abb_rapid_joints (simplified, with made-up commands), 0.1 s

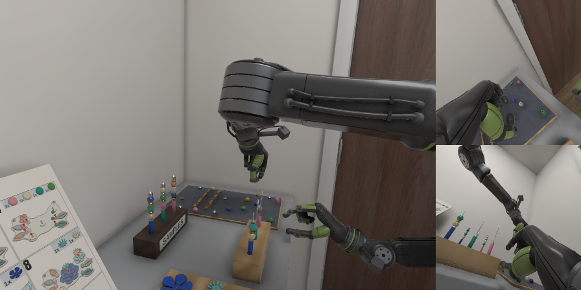R joints 4 3 -52 85 32 29 -18, 415 157 59, 69 68 -26, 31 5 95, 15, tips 15 26 125, 15 68 125, 7 43 74, -10 40 66, -22 39 60. L joints 97 41 -110 83 114 -42 -28, 561 146 126, -1 0 -100, -51 86 1, 12, tips 17 -26 106, 18 -64 108, 6 -43 74, -10 -40 66, -22 -39 59. Torso joints 471. Base. Camera -19 677 404, 82 -54 -21, -54 -84 3
T_ROB_R: MoveAbsJ [4.3,3.0,-52.3,84.9,31.9,29.4,-17.9], v10, fine, tool0;
T_ROB_R: g_MoveTo 14.8;
T_ROB_R: Set_thumb [14.6,25.8,124.7];
T_ROB_R: Set_index [15.2,67.7,125.5];
T_ROB_R: Set_middle [6.6,43.4,74.0];
T_ROB_R: Set_ring [-10.0,39.8,65.9];
T_ROB_R: Set_little [-21.5,39.3,59.6];
T_ROB_L: MoveAbsJ [97.1,40.5,-109.9,83.1,114.4,-42.1,-27.8], v10, fine, tool0;
T_ROB_L: g_MoveTo 12.3;
T_ROB_L: Set_thumb [17.3,-26.3,105.9];
T_ROB_L: Set_index [17.7,-64.2,107.7];
T_ROB_L: Set_middle [6.0,-43.1,74.1];
T_ROB_L: Set_ring [-9.9,-40.3,65.6];
T_ROB_L: Set_little [-21.6,-39.4,59.2];
Set_torso [471.2];
Set_base [0.0,0.0,0.0];

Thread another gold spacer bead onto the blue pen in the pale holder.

T_ROB_R: MoveAbsJ [4.4,3.0,-52.4,84.6,31.8,29.7,-17.8], v20, fine, tool0;
T_ROB_R: g_MoveTo 14.6;
T_ROB_R: Set_thumb [14.7,25.7,124.7];
T_ROB_R: Set_index [15.1,68.5,126.0];
T_ROB_R: Set_ring [-10.0,39.8,66.0];
T_ROB_R: Set_little [-21.3,39.3,59.7];
T_ROB_L: MoveAbsJ [98.5,34.9,-115.6,81.0,108.7,-34.8,-12.8], v300, fine, tool0;
T_ROB_L: g_MoveTo 9.6;
T_ROB_L: Set_thumb [17.3,-29.3,105.9];
T_ROB_L: Set_index [17.7,-62.2,106.7];
T_ROB_L: Set_middle [6.0,-43.1,72.1];
T_ROB_L: Set_ring [-9.9,-40.3,63.6];
T_ROB_L: Set_little [-20.5,-39.3,58.2];
Set_torso [472.7];
Set_base [0.0,-0.2,0.0];
